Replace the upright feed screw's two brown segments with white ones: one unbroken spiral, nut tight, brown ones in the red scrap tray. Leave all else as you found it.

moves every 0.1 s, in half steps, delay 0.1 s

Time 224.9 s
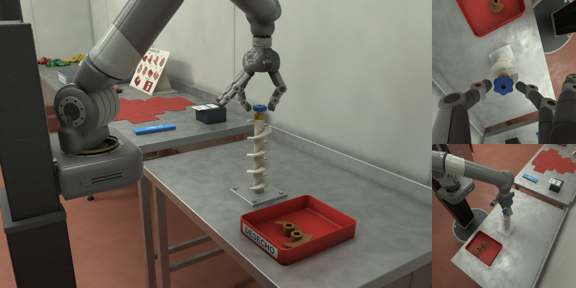C519 R529574553498600500400498495046t500464676i530622659m500533679r470622660e479480472

R500500498498542500500t500504498i500502498m500492497
R498500500500560500500t500514495i500499501m500476491r500499500
R498500500500578500500t500524490i500495504m500462482r500496503e486490508
R500498500500592500500t500527489i500492506m500459480r500493505
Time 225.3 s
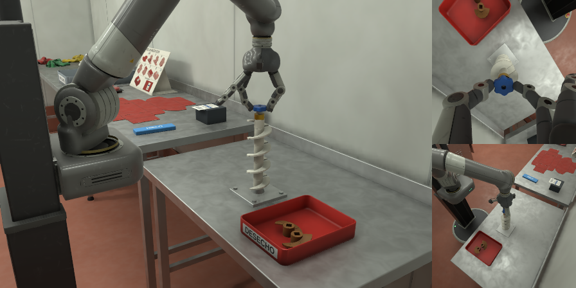C519 R529574553499600500404499527037t500468676i530622660m500528678r470621661e477478474

R500498500500598500500t500528489i500491507m500458480r500494504
R500498500500598498500i500492506r500496503
R500498498500600498500i500492505
R500498498500600500500i500494504r500501499e481486513
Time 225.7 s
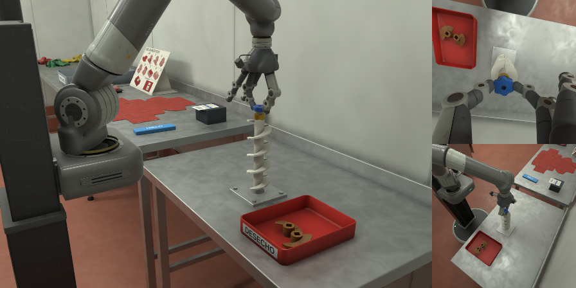C519 R529575553499600501447499585035t500469675i530613667m500527678r470607671e473475477

R500498498500598500500i500495503
R500498498500598500500i500494504
R498498498500600500500
R498498498500600500500
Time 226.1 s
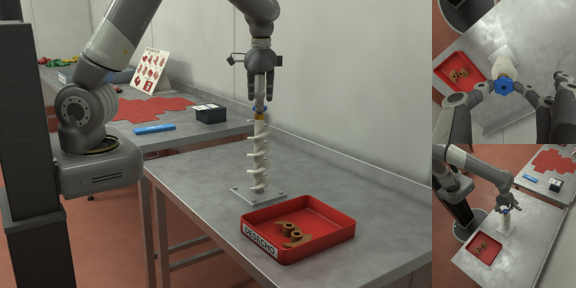C519 R529575553500600501521499598035t500470675i530605672m500527678r470604673e469472481

R498498498498600500500i500499500e485494516
R498498498498600500500
R498498498500598500500
R498498498500598500500i500498501r500505497
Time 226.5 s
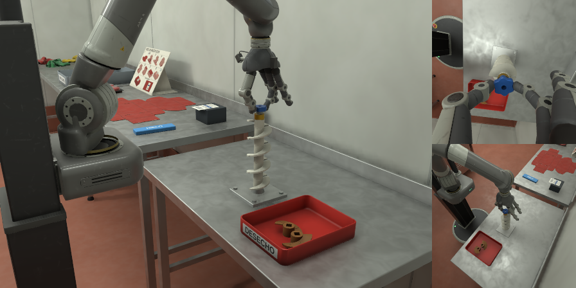C519 R529575553501600500584499554035t500470675i530602674m500528678r470603673e465470485

R498498498500600500500i500496502
R498498498500600500500
R498498498500600502500
R496498497500600502500e496498509
